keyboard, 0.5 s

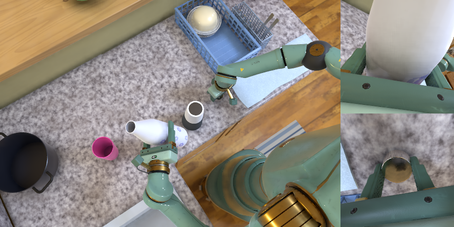R 206 1090 407, 1 100 -1, -79 0 -61, 44. L -37 849 202, 0 21 98, 86 -50 11, 79. Camera 1110, 0 96 29, 100 0 0

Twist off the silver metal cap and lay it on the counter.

R> f3 x10 L> a1 x10
